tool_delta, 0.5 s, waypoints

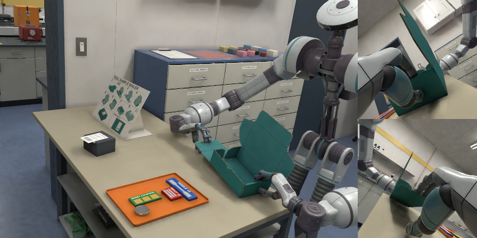R 192 696 1597, 41 55 -73, 27 -84 -48, 80, tips 21 8 153, 30 108 155, 5 109 154. L 412 707 1247, -51 51 70, 30 86 -41, 17, tips 20 -41 151, 28 -77 153, 5 -80 154. Base. Camera 759, 3 33 94, 100 -9 0

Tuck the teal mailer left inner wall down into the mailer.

R502520529500500500499t500500500 L500500502493500500483t501493498i500504499m500501500 B500500500
